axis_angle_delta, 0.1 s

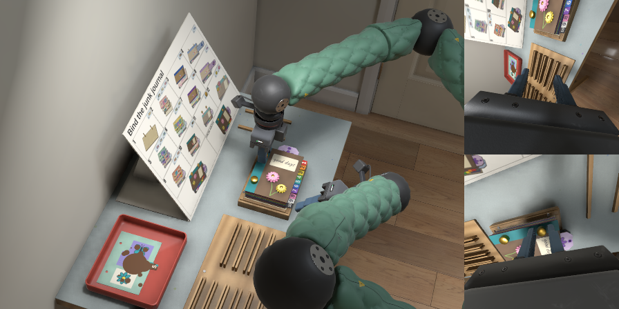R 737 -136 60, 0 0 -100, 13 -99 0, 26. L 550 25 132, 70 12 -71, -70 -12 -71, 50. Base. Camera 276 971 1524, 28 -56 -78, -88 -48 3

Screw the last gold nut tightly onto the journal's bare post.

right position: 0.0 0.0 -0.1; rotation: 0.00 0.00 1.00 27.0
left position: 0.0 0.0 0.0
